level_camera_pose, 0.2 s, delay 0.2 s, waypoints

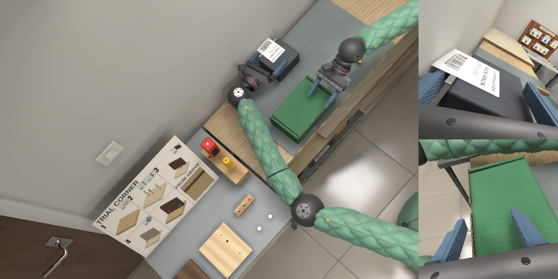R 67 1632 611, -55 59 -59, -73 0 69, 66. L -99 1665 809, 64 9 76, 76 -25 -60, 109. Base. Camera 1751, -20 94 28, 98 21 0
R517908403445559441427500569066 L475916452564509576576475440109 B500500500

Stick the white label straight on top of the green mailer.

R514901424427553457437473572029 L475916452564509577576478439109
